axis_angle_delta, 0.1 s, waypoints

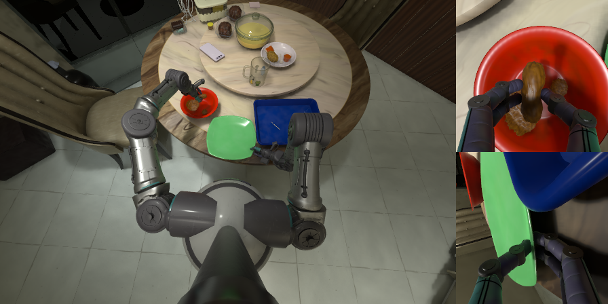R 304 -80 779, 42 74 -53, -16 -51 -84, 0, tips 0 -4 95, 8 4 96, -8 4 96. L 515 179 854, 37 -26 -89, -87 -42 -24, 15, tips 0 13 96, 8 -13 96, -8 -13 96. Camera 36 5 1415, 36 3 -93, 9 -100 0

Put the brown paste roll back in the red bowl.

right position: -0.1 0.1 0.1; thumb: 0.0 2.9 -2.6; index: 0.0 -2.6 -2.0; middle: 0.0 -2.6 -2.1
left position: -0.1 -0.1 0.0; rotation: 0.56 -0.15 -0.81 0.5; gripper: 1.3; thumb: 0.0 -0.1 0.0; index: 0.0 0.1 0.0; middle: 0.0 0.1 0.0
